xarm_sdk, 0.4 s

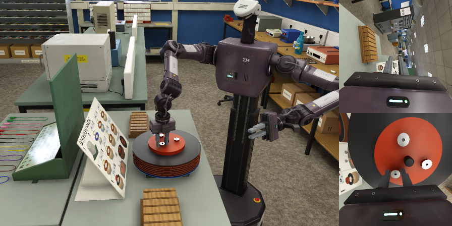R 619 -167 973, 0 0 -100, -80 59 0, 31. L 596 229 1142, 89 -44 -7, -6 -26 96, 16. Base. Camera 1569 449 1680, -77 -47 -44, -53 85 2
right.set_servo_cartesian([619.4, -166.7, 973.2, -179.8, -0.2, -126.5])
right.set_gripper_position(242)
left.set_servo_cartesian([596.3, 229.4, 1141.9, 94.0, -15.0, 62.6])
left.set_gripper_position(121)
base.move(0.0, 0.0, 0.0)

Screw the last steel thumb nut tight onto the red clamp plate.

right.set_servo_cartesian([618.7, -166.7, 973.1, -179.9, -0.3, -78.5])
left.set_servo_cartesian([596.3, 229.3, 1142.1, 94.0, -15.0, 62.6])
